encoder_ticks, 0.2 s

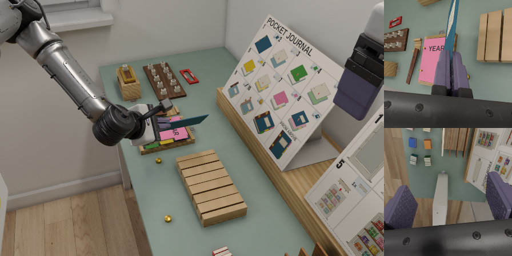R joints 102 10 -81 77 -77 97 -38, 544 33 543, -2 13 -99, 95 30 2, 94. L joints 24 83 -77 122 -18 -68 -108, 374 498 178, 73 46 -51, 2 -76 -65, 2. Torso joints 530. Base. Camera 229 -244 768, 23 75 -62, 96 -30 0
3211,2167,1131,2925,1176,3153,1613,94,2326,2987,1171,3437,1842,1271,819,2,530,0,0,2048

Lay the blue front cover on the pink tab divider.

3211,2167,1130,2925,1176,3153,1613,94,2302,2966,1151,3382,1770,1219,793,0,530,0,0,2048
